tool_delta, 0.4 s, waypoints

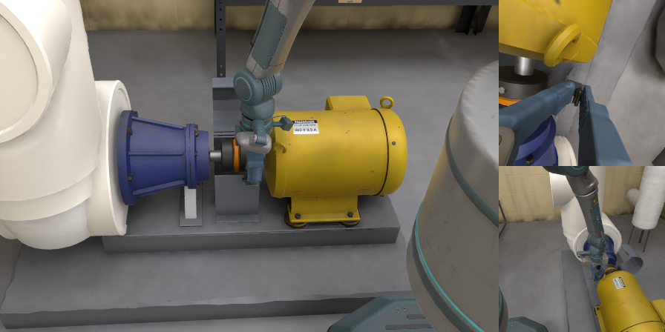R 33 783 868, 1 100 -1, 7 -1 -100, 14. Camera 1095, 2 66 75, 100 -3 0

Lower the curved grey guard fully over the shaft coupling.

R502497471500500500500
